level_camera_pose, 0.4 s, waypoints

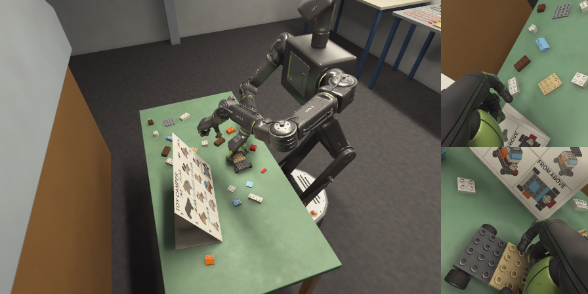R 42 998 942, 7 100 -6, -90 4 -43, 35, tips 16 11 110, 17 77 108, 6 45 63, -10 43 56, -22 41 51. L -94 833 940, 0 100 0, 94 0 -33, 40, tips 15 -9 115, 15 -85 117, 7 -44 74, -10 -40 66, -21 -39 60. Base. Camera 1773, -3 69 72, 100 5 0
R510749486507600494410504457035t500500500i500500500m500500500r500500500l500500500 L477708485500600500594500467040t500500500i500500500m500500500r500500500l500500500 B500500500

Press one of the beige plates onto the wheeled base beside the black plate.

R510750486507600495410504457020t500516498i500491500m500500501r500500501l500500501 L476708485501600500594500467040m500500499l499500499
